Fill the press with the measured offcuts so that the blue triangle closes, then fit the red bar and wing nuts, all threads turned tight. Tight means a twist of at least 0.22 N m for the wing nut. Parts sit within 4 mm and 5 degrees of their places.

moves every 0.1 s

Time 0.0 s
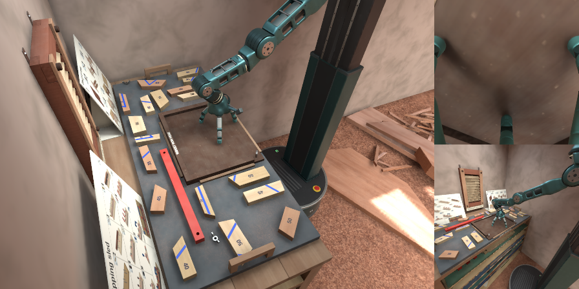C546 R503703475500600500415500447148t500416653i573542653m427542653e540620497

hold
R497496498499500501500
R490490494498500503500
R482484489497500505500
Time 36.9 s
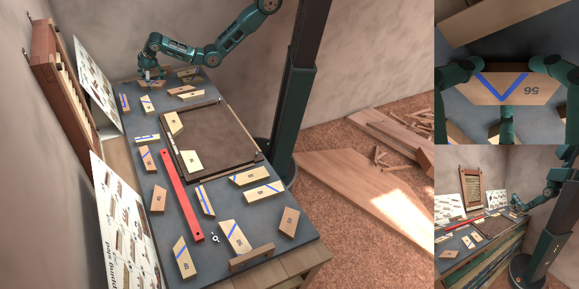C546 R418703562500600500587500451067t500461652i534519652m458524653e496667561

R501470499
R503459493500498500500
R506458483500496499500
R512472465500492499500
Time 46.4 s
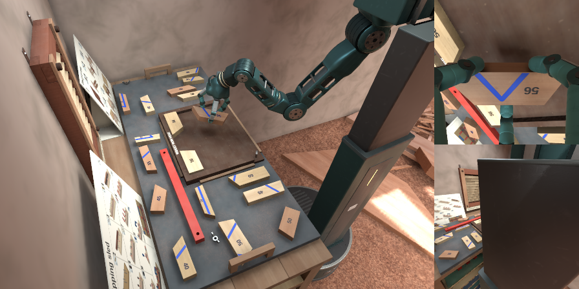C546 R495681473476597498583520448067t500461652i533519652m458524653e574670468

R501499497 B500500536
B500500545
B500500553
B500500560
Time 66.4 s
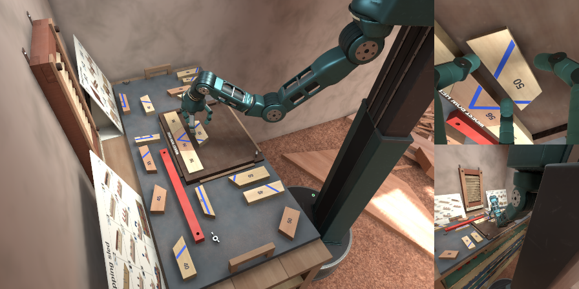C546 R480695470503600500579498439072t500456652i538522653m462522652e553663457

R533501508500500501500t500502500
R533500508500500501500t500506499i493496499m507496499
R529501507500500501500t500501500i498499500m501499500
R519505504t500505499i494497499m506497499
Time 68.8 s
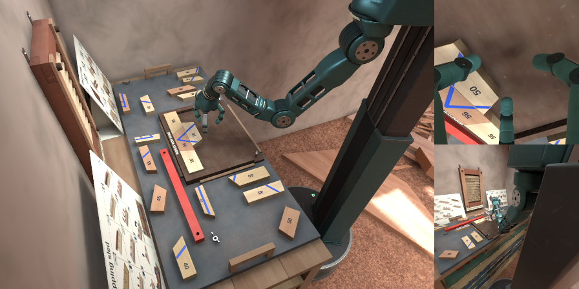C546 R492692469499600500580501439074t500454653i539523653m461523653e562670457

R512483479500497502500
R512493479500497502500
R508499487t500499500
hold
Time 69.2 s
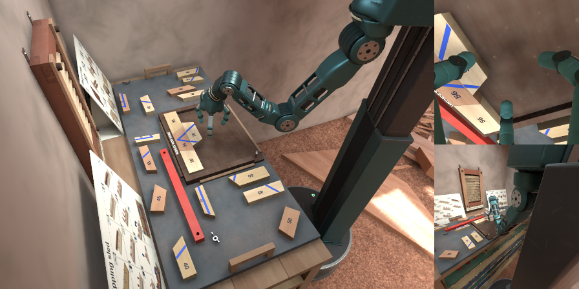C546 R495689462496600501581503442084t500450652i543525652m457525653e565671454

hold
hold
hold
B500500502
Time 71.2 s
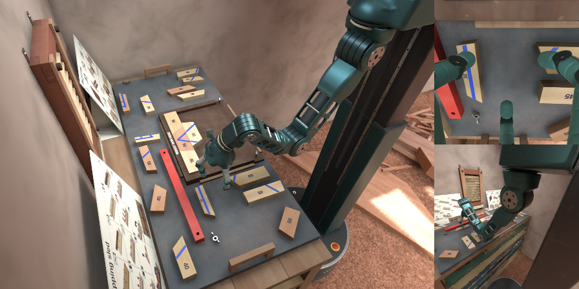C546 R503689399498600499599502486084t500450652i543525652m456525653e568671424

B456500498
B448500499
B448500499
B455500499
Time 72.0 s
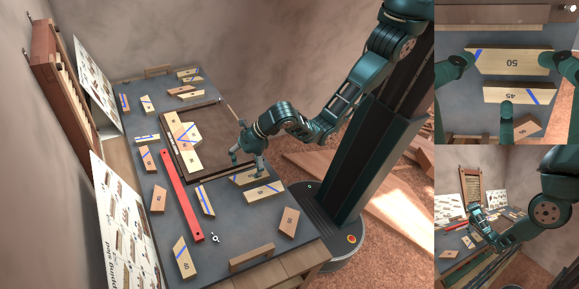C546 R529688411497600499599503486084t500450652i544525652m456525653e594671435

hold
hold
hold
hold
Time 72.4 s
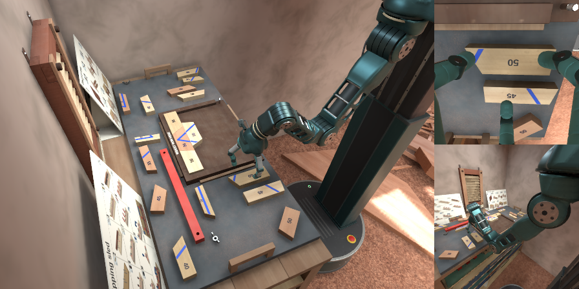C546 R529689411497600498599502486084t500450652i544525652m456525653e593671435

hold
hold
R502510504501500498500
R505517508502501497500
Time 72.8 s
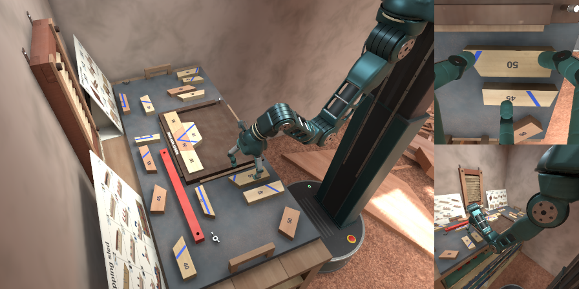C546 R529690411498600499599502486084t500450652i544525652m456525653e594671435

R505516507
R502510503
R500510500
R499513499
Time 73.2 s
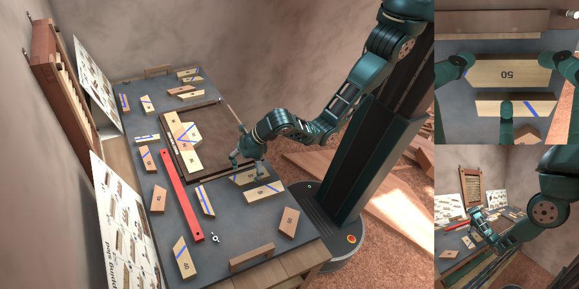C546 R530696413500600500599500485084t500450652i544525652m456525653e596673437

R500514499
R500513500
R500512501
R500510501
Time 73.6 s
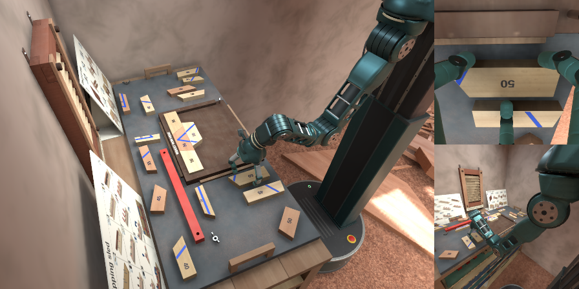C546 R530701413500600500599500485084t500450652i544525652m456525653e598674438

R500508500
R500506499
hold
hold
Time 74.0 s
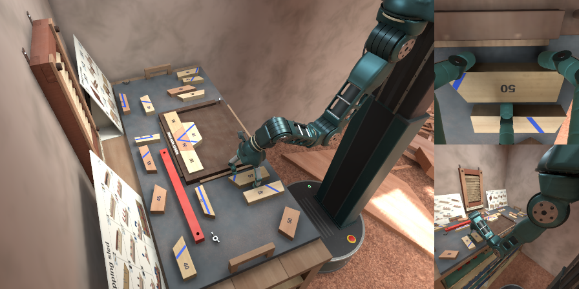C546 R530704413500600500599500485084t500450652i544525652m456525653e599675439

hold
Rt500506500i495497500m505497500
Rt500511500i490494500m510494500
Rt500512500i490494500m510494500
Rt500504500i497498500m503498500
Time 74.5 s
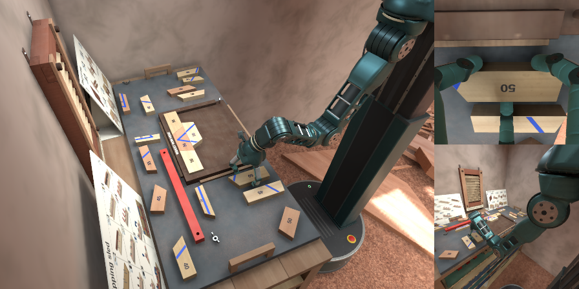C546 R530704413500600500599500485068t500459653i536521653m463522653e599675439

Rt500502499i497498499m505497499
Rt500505498i492496498m510494497
Rt500508498i489494497m514492496
hold
Rt500510498i488493497m515491496
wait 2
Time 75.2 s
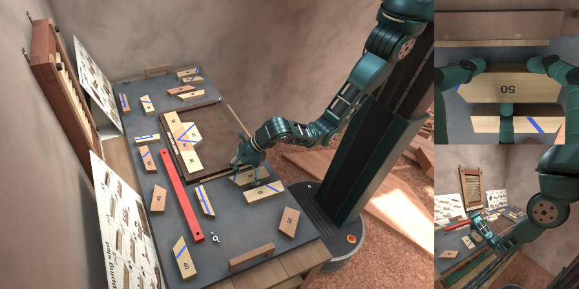C546 R530704413500600500599500485061t500464651i531518651m462522652e599675439

hold
R500484501
R496469502499503500500
R482467505499515499500
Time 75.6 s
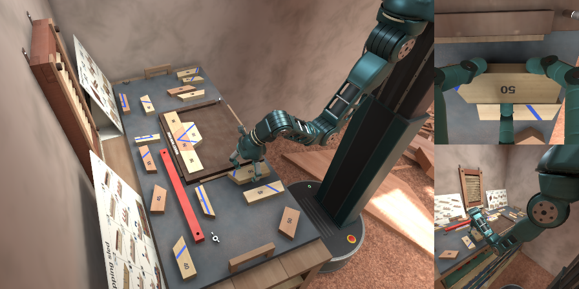C546 R529696413500600499598500481060t500464651i531518651m462522652e597674438

R468476511499529498500
R458483516498539498500
R455490519498543499500
R459494522500543499500
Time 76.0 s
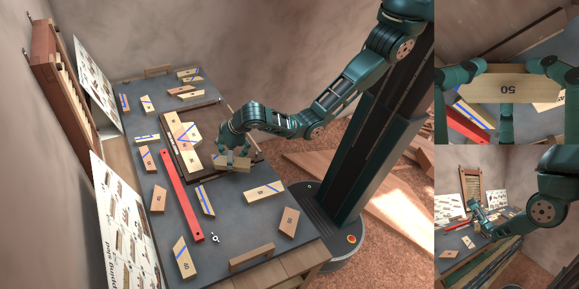C546 R512690420502600496573496432060t500464651i530518651m462522653e581662434

R465496523500542500500
R471498524501540500500
R475502524501538500500
R481505525502537500500
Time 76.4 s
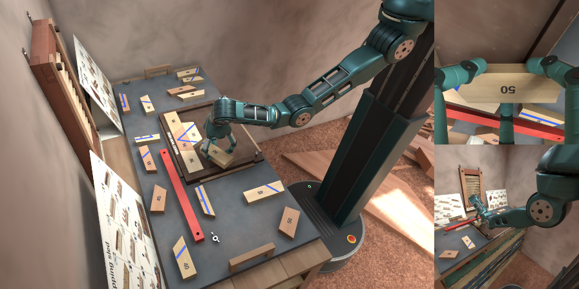C546 R500690431501600497524497403060t500464651i530518651m462522653e567648435

R486508525502535500500
R492508521502528500500
R495506515502519500500
R498503507501510500500
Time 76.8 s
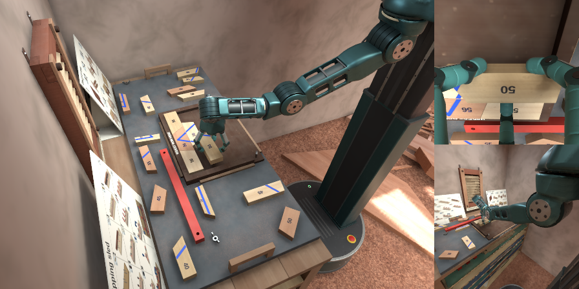C546 R497693439500600499489499401060t500464651i530518651m462522653e559637438

hold
hold
hold
R500500499500500501500
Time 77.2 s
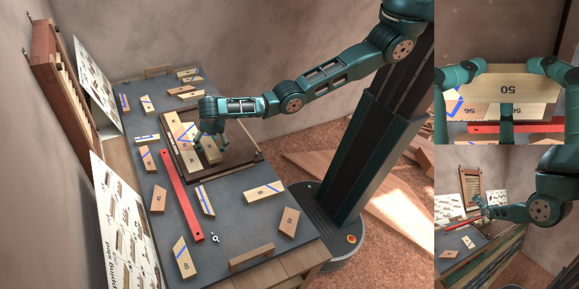C546 R497693439500600499486499401060t500464651i530518651m462522653e558636438

R499501499500500502500
R499505499
R499510499
R500513499
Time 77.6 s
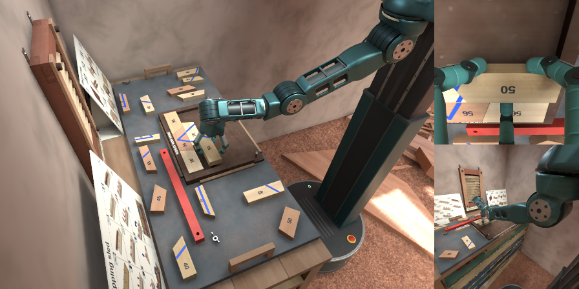C546 R496696439499600500486499401060t500464651i530518651m462522653e559637438

R500513500
R500511501
R500507501
R500504500
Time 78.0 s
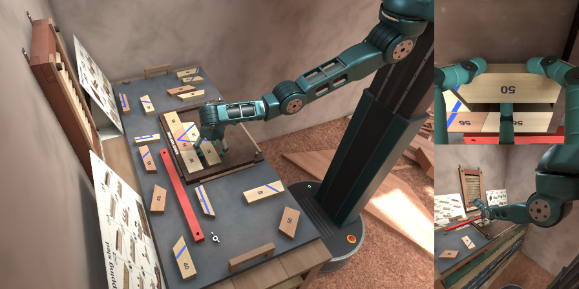C546 R496700439499600500486499401060t500464651i530518651m462522653e558637438

R500502500t500505499i492495498
Rt500501500i496498499m511493498
Rt500494501i504503501m503498500
Rt500489501i510506501m498501500
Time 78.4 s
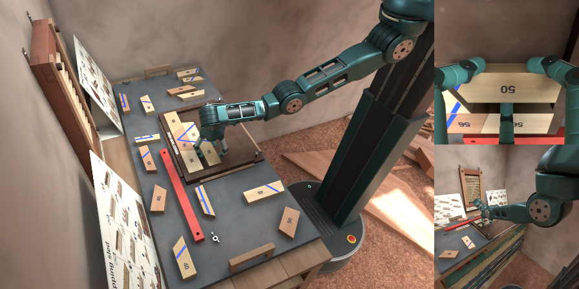C546 R496701439499600500486499401062t500463652i531518652m462522653e558636438

Rt500489501i511506501m497502500
Rt500491500i509505500
Rt500497500i504502500
Ri501500500
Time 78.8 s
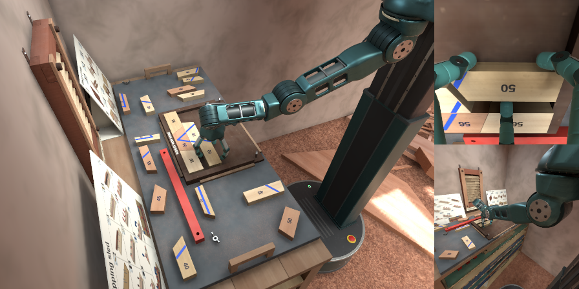C546 R496701439498600499486499401080t500451652i542524652m459524653e558636438

R500500500499500501500t500501500
R500500500497500505500t500501500
R501499500496500510500
R502498500495500513500
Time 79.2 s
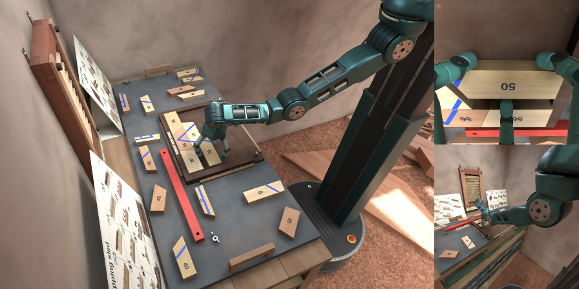C546 R496700439489599495487494401079t500452653i541524653m459524653e563645439

R502498500494500514500
R501498501495500512500
R500499500497500507500
R497499498499500503500
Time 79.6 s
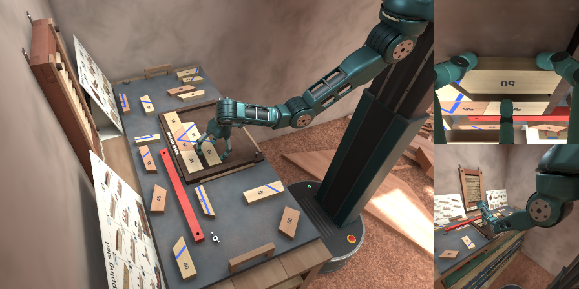C546 R496700439475596490488486402079t500452653i541524653m459524653e571656442

R493500496
R491500495
R490500494
R490500494
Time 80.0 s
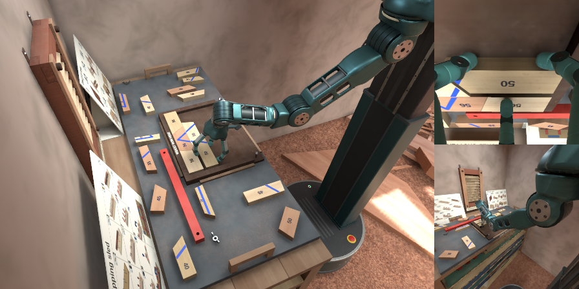C546 R492700437475596490488487402079t500452653i541524653m459524653e569653441

R491499495
R493500497
R495500498
hold
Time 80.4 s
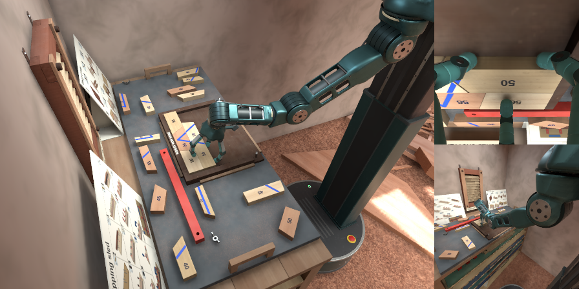C546 R490700436475596490488487402080t500452652i542524653m459524653e566649440

Rt500501500i499499500
hold
hold
R501498500
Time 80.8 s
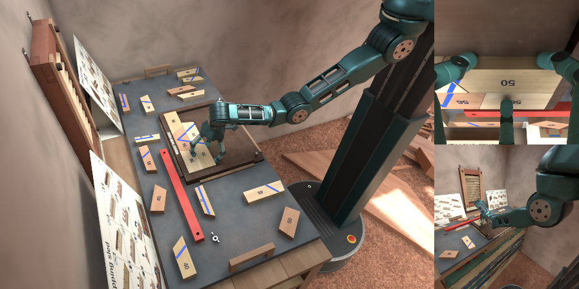C546 R490700436475596490488487402080t500452652i542524653m459524653e566649440

R505495502t500502500i498499500
R505488502501500496500
R504482502503500492500t500501500i499500500
R500478500505500489500t500499500
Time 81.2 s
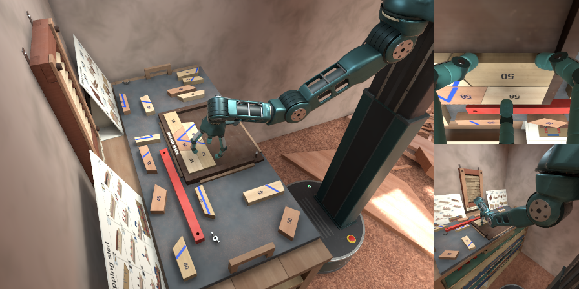C546 R492694436482598492487490401077t500453653i540523653m459524653e564647440

R501480496505499488500t500497500i502501500m498501500
R506486484505494490500t500496500i503502500
R514495471504489492500
R522501457503483495500
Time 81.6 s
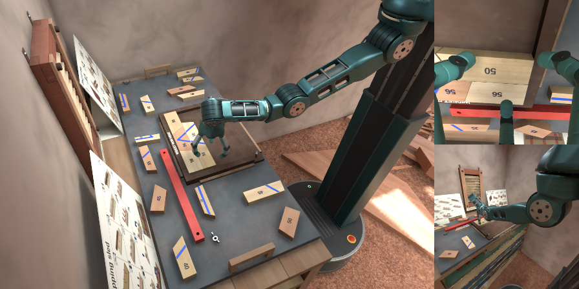C546 R496690428496600498497498400083t500450653i543525653m457525653e560637434

R528503449502480497500
R533505446501478498500
R534504448501478498500
R536504450501478498500
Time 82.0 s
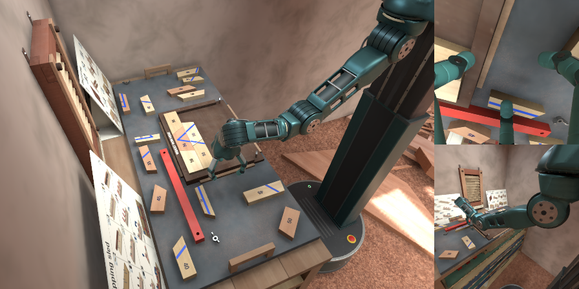C546 R509691406499600499529499404083t500450653i543525653m457525653e569645423

R538502451501477499500
R540501452500477499500
R542501454500478499500
R545501457500478500500
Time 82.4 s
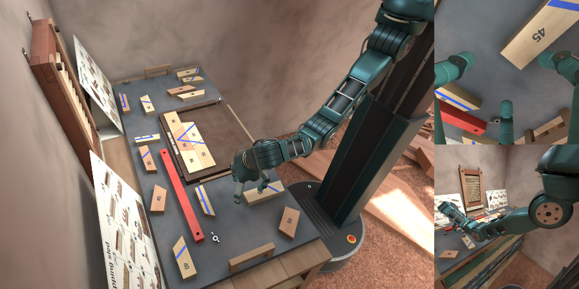C546 R523692388500600500555500416083t500450653i543525653m457525653e582652414

R547500460500477500500
R549500463499477500500
R550501466499478500500
R551502471500479500500
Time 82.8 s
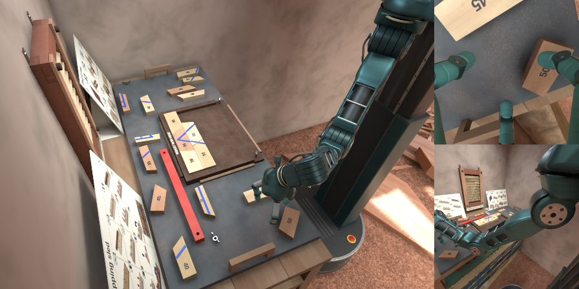C546 R546692370500600500582500442083t500450653i543525653m457525653e595659409

R547502476500480500500
R537502483500485499500
R524502489500490499500
R512501495500495499500
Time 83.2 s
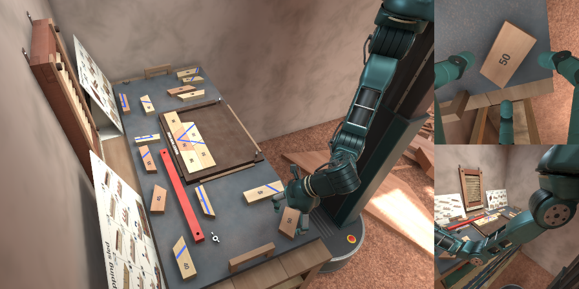C546 R560693363500600500591500460083t500450653i543525653m457525653e605663408

hold
hold
hold
hold
R500506500
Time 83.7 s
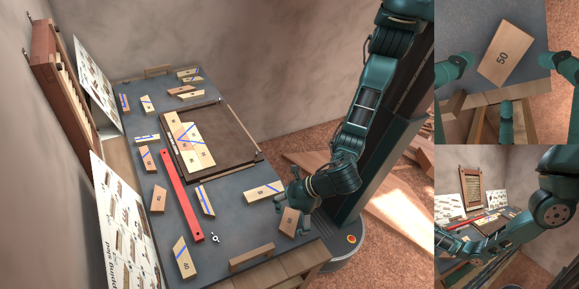C546 R560693363500600500592500460083t500450653i543525653m457525653e606663408

R500513500
R500516500
R500515500
R500516500
